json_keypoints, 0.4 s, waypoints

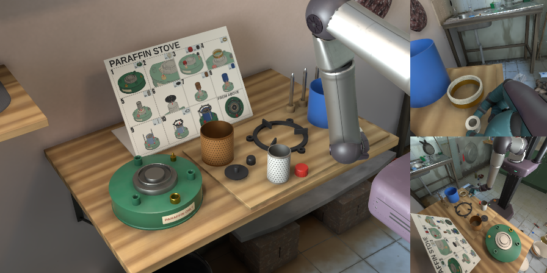R 519 -152 29, 72 -9 -68, -13 -99 0, 9, tips 15 28 124, 16 61 125, 7 44 69, -10 40 61, -21 39 55. Base. Camera -318 747 868, 73 -40 -56, -51 -86 -4
{"arm": {"points": [432.5, -140.9, 111.3, 521.1, -137.7, 29.2, 517.4, -166.6, 29.2], "thumb": [15.2, 28.2, 124.1], "index": [15.5, 60.9, 125.0], "middle": [6.6, 43.7, 69.0], "ring": [-9.6, 40.1, 60.7], "little": [-20.5, 39.1, 54.7]}, "base": [0.0, 0.0, 0.000]}

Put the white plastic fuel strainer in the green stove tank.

{"arm": {"points": [429.8, -115.4, 161.4, 517.3, -106.2, 79.2, 517.1, -126.2, 79.1], "thumb": [16.1, 39.5, 121.2], "index": [17.4, 50.4, 121.4], "middle": [6.6, 43.8, 65.1], "ring": [-9.6, 41.0, 56.9], "little": [-20.6, 40.1, 52.1]}, "base": [0.8, -0.6, 0.000]}
